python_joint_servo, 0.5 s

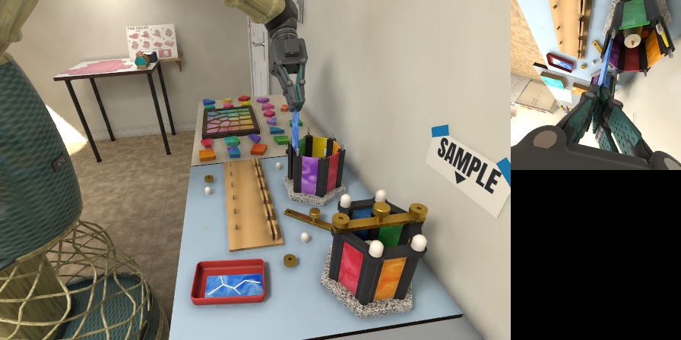R joints 135 -2 38 79 -60 -97 -44, 804 -58 259, 2 -71 -70, 100 3 0, 3. Torso joints 501. Camera 650 -689 480, 7 84 -53, 99 -11 -5
arm.servo_j([2.358, -0.031, 0.663, 1.379, -1.055, -1.697, -0.762])
arm.gripper.move(0.003)
torso.move(0.501)

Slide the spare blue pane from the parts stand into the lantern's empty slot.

arm.servo_j([2.352, -0.033, 0.660, 1.384, -1.055, -1.688, -0.754])
arm.gripper.move(0.000)
